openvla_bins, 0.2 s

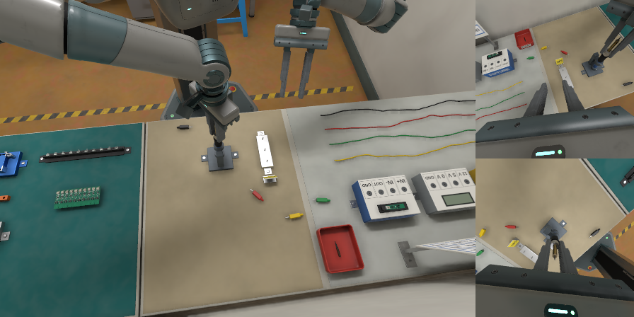R -57 -69 725, -2 43 90, -66 -68 31, 20. L 150 -182 718, -5 87 50, -100 -7 2, 40. Base. Camera 777, 1 -43 -90

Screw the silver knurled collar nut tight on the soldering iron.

128 128 129 128 115 100 60 128 128 128 128 128 128 79 128 128 128
